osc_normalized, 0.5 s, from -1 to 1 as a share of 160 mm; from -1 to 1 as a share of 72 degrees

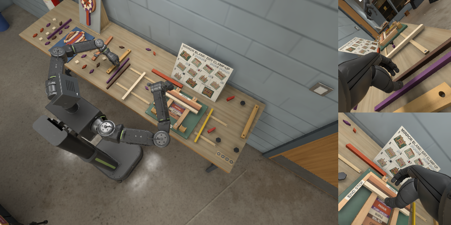R 523 -291 230, 0 0 -100, 100 0 0, 40, tips 12 13 104, 20 65 105, 6 65 105, -9 33 55, -18 33 50. L 546 238 76, 1 -17 -98, -5 98 -17, 22, tips 13 -22 104, 20 -56 105, 5 -56 105, -8 -34 56, -18 -32 50. Base. Camera 6 -684 1355, 32 23 -92, 58 -82 0

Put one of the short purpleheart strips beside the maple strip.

[0.000, 0.000, 0.000, 0.000, 0.000, 0.000, 0.03, 0.000, 0.000, 0.000, 0.000, 0.000, 0.000, 0.000, 0.000, 0.000, 0.000, 0.000, 0.000, 0.000, 0.000, 0.000, -0.004, 0.001, -0.053, 0.000, 0.000, 0.000, 0.44, 0.000, 0.000, 0.000, 0.000, 0.000, 0.000, 0.000, 0.000, 0.000, 0.000, 0.000, 0.000, 0.000, 0.000, 0.000, 0.000, 0.000, 0.000]
